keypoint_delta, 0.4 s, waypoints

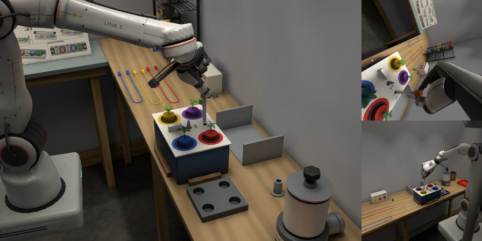R 51 561 1085, 52 83 21, -35 -1 94, 5, tips 22 48 176, 22 84 178, 9 64 89, -14 61 80, -31 59 72. Base. Camera 800, -2 52 85, 100 3 0

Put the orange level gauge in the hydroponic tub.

R503527498497499508501499498t502513497i502487496m500500500r499501499l501499501
